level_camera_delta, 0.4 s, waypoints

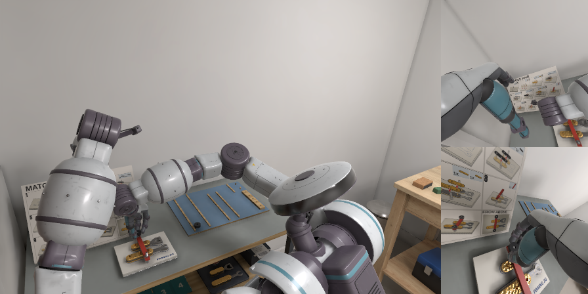R -310 807 968, -2 100 -3, 27 3 96, 22, tips 20 34 153, 33 76 155, 8 76 154. L -366 434 792, -11 97 23, 71 24 -67, 119, tips 22 14 152, 30 -130 154, 6 -130 154. Base. Camera 884, 1 40 92, 100 -3 0

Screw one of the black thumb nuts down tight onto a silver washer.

R500501501503490499503t501499500i500503500m500503500 L500501501 B500500500
